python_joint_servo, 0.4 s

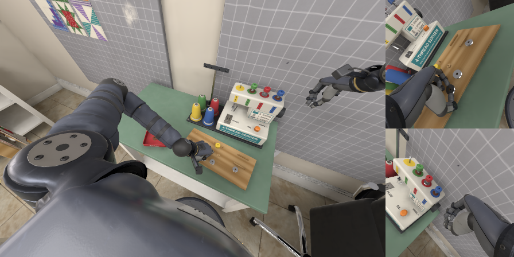R joints 90 38 -81 82 76 -65 22, 663 -162 284, -1 0 -100, 91 40 -1, 3, tips 15 36 124, 24 54 125, 6 54 125, -10 43 56, -22 42 51. L joints 69 50 -121 127 5 -53 84, 367 127 -9, 0 0 -100, -87 50 0, 11, tips 17 -28 106, 18 -64 107, 6 -44 73, -10 -40 65, -21 -39 59. Torso joints 678. Base. Head 32 54. Camera 112 38 627, 50 30 -81, 52 -85 0
right.servo_j([1.575, 0.672, -1.412, 1.439, 1.324, -1.131, 0.384])
right.gripper.move(0.003)
right.move_thumb(0.015, 0.036, 0.124)
right.move_index(0.024, 0.054, 0.125)
right.move_middle(0.006, 0.054, 0.125)
right.move_ring(-0.010, 0.043, 0.056)
right.move_little(-0.022, 0.042, 0.051)
left.servo_j([1.201, 0.864, -2.120, 2.213, 0.084, -0.925, 1.472])
left.gripper.move(0.011)
left.move_thumb(0.017, -0.028, 0.106)
left.move_index(0.018, -0.064, 0.107)
left.move_middle(0.006, -0.044, 0.073)
left.move_ring(-0.010, -0.040, 0.065)
left.move_little(-0.021, -0.039, 0.059)
torso.move(0.678)
base.move(0.000, 0.000, 0.000)
head.move(0.550, 0.951)

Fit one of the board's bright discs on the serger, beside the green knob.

right.servo_j([1.575, 0.673, -1.412, 1.440, 1.324, -1.131, 0.384])
right.gripper.move(0.000)
right.move_thumb(0.015, 0.043, 0.122)
right.move_index(0.023, 0.051, 0.124)
right.move_middle(0.006, 0.050, 0.123)
right.move_ring(-0.011, 0.043, 0.056)
right.move_little(-0.021, 0.041, 0.051)
left.servo_j([1.269, 0.890, -2.116, 2.283, 0.159, -0.954, 1.438])
left.gripper.move(0.000)
left.move_thumb(0.017, -0.031, 0.105)
left.move_index(0.018, -0.060, 0.106)
left.move_middle(0.006, -0.044, 0.069)
left.move_ring(-0.010, -0.040, 0.061)
left.move_little(-0.020, -0.040, 0.055)
base.move(0.000, 0.000, 0.001)
head.move(0.548, 0.950)
